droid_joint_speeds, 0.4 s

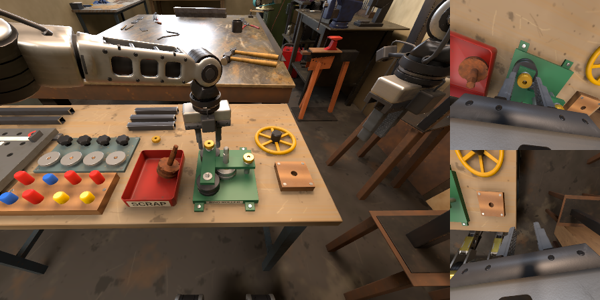R joints 127 63 -121 104 -74 88 -160, 419 -324 982, 0 0 -100, 29 -96 0, 36. L joints 101 15 -109 81 103 -76 71, 486 44 885, 0 1 -100, 16 -99 -1, 38. Torso joints 359. Base. Head 0 46. Camera 121 0 1233, 70 0 -72, 0 -100 0

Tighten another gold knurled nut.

[0.00, 0.00, 0.00, 0.00, 0.00, 0.00, 0.00, 0.67, 0.10, -0.03, -0.15, 0.00, 0.13, 0.11, 2.21, 0.66, 0.000, 0.000, 0.000, 0.000, 0.00, 0.00]
